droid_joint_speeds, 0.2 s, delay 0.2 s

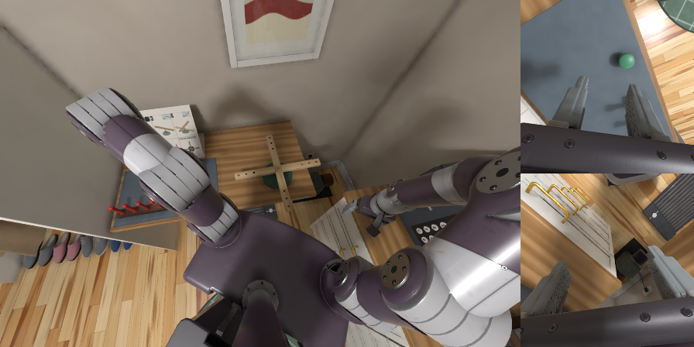R joints 10 4 27 130 3 19 -13, 325 -228 245, -1 1 -100, 0 100 1, 94. L joints 77 14 45 96 5 29 7, 163 502 191, 1 -8 -100, -100 2 -1, 46. Torso joints 815. Base. Camera 33 29 876, 43 20 -88, 42 -91 -1

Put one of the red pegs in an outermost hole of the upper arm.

[0.00, 0.00, 0.00, 0.00, 0.00, 0.00, 0.00, 0.00, 0.45, 0.37, -0.07, -0.39, -0.10, -0.16, 0.07, 0.51, 0.000, 0.000, 0.000, 0.00]
